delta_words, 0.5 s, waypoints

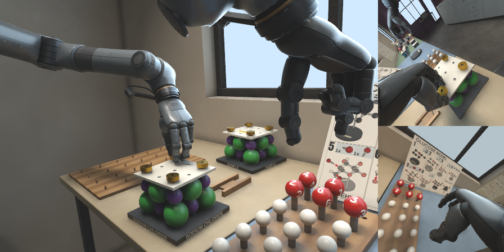R 162 85 332, 0 100 0, 97 0 22, 40, tips 17 8 124, 27 84 125, 6 44 75, -13 40 67. L -50 201 643, -1 100 1, -46 -2 89, 25, tips 17 -27 123, 25 -68 125, 6 -68 125, -13 -42 57. Base. Camera 329, -2 20 98, 100 8 0

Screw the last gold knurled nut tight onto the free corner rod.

R right 0 close 1t500500500i500500500m500500500r500500500 L left 1 down 1 near 4 tipnear 1 ccw 48 tipright 1 close 18t499495500i500502499m500505500r500502510 B500500500
